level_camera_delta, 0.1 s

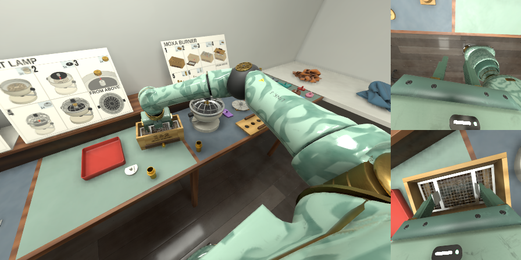R -171 427 453, -12 92 36, 95 0 32, 97. L -462 245 -27, -1 100 -1, 94 2 34, 38. Base. Head -32 45. Camera 504, 0 70 71, 100 0 0

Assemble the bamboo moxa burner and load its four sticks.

R498509502490500497490 L500500500 B500500500 E501500
